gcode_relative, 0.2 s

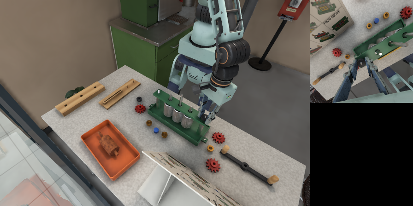R 409 214 152, 1 0 -100, -35 -94 0, 28. Base. Camera 857 280 671, -55 -38 -75, -60 80 2

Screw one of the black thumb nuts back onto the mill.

G91 G1 X0.1 Y0.7 Z-0.1 A0.2 B0.2 C-25.2 S21.2
